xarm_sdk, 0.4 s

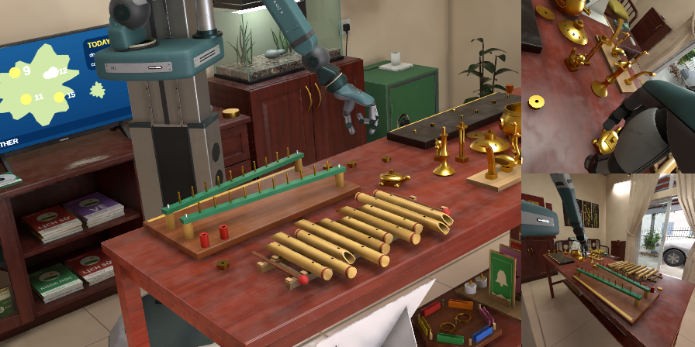R -2 631 915, 0 0 -100, -8 100 0, 23, tips 15 20 124, 15 73 125, 6 43 74. Base. Camera 1891 1069 1551, -87 -34 -36, -33 94 -10
arm.set_servo_cartesian([-1.6, 630.6, 914.6, -179.9, 0.2, -175.6])
arm.set_gripper_position(206)
arm.move_thumb(14.8, 20.0, 124.1)
arm.move_index(15.0, 73.0, 125.2)
arm.move_middle(6.4, 43.4, 74.4)
base.move(0.0, 0.0, 0.0)

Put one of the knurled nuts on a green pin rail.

arm.set_servo_cartesian([-91.4, 668.5, 889.2, -180.1, -0.1, -168.6])
arm.set_gripper_position(203)
arm.move_thumb(14.5, 20.0, 124.2)
arm.move_index(14.8, 73.1, 125.2)
arm.move_middle(5.8, 43.4, 74.3)
base.move(-0.1, 0.0, 0.0)
